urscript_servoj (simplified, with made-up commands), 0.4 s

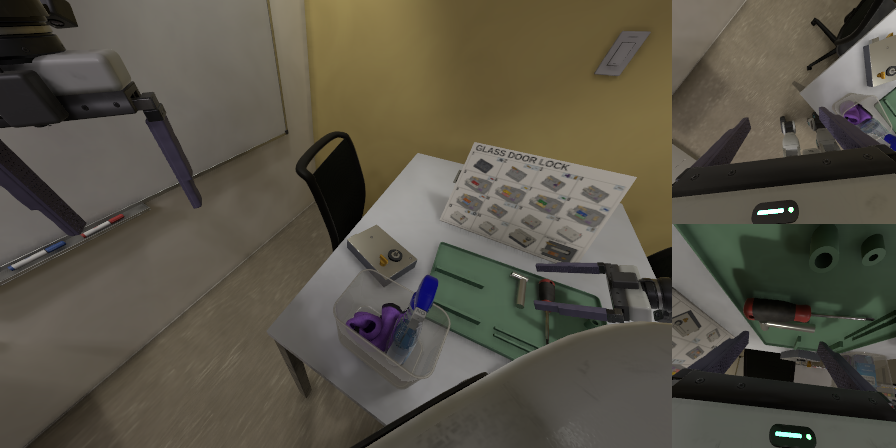R joints 12 84 -104 36 46 87 39, 236 -672 62, 69 44 -57, -54 84 -1, 128. L joints 128 25 -105 83 -57 97 -125, 465 121 407, 0 0 -100, 0 -100 0, 128. Torso joints 373. Base. Head -23 43. Camera 146 -32 597, 67 -29 -68, -39 -92 0
right: servoj([0.2160, 1.4623, -1.8203, 0.6202, 0.8096, 1.5185, 0.6746])
right: rq_move(0)
left: servoj([2.2281, 0.4396, -1.8287, 1.4467, -0.9922, 1.6871, -2.1766])
left: rq_move(0)
set_torso([0.373])
set_base([0.000, 0.000, 0.0000])
set_head([-0.4008, 0.7497])

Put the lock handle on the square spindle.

right: servoj([0.2007, 1.4295, -1.8198, 0.5815, 0.8256, 1.5236, 0.6787])
set_base([0.000, 0.000, -0.0001])
